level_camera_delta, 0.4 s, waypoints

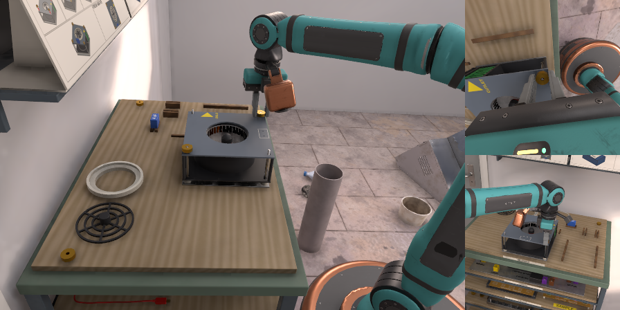R 111 437 870, 0 100 -1, 99 0 12, 25. Camera 560, 4 56 83, 100 -7 0

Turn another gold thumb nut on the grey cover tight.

R501500500501577499492
